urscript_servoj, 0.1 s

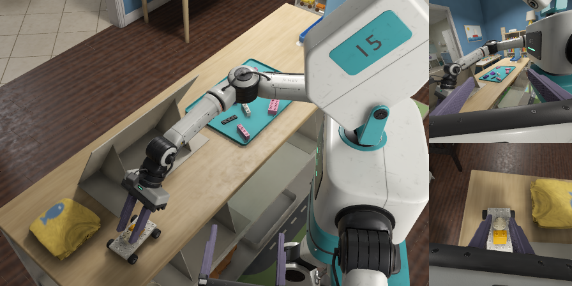R joints 89 2 -100 61 -87 46 2, 608 134 67, 30 47 -83, 85 -53 1, 40. L joints -8 45 39 123 -38 90 -48, 281 225 303, 5 -100 -7, -100 -5 0, 128. Torso joints 336. Base. Camera 257 709 1099, 13 -67 -73, -98 -20 0
servoj([1.5506, 0.0325, -1.7536, 1.0667, -1.5213, 0.8039, 0.0283]) # right
rq_move(175) # right
servoj([-0.1358, 0.7877, 0.6811, 2.1491, -0.6648, 1.5660, -0.8393]) # left
rq_move(0) # left
set_torso([0.336])
set_base([0.000, 0.000, 0.0000])

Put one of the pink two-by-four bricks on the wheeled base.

servoj([1.6171, 0.1355, -1.7641, 1.2359, -1.5504, 0.8171, 0.1412]) # right
servoj([-0.1362, 0.7874, 0.6805, 2.1518, -0.6658, 1.5643, -0.8385]) # left
set_base([0.000, 0.000, 0.0003])
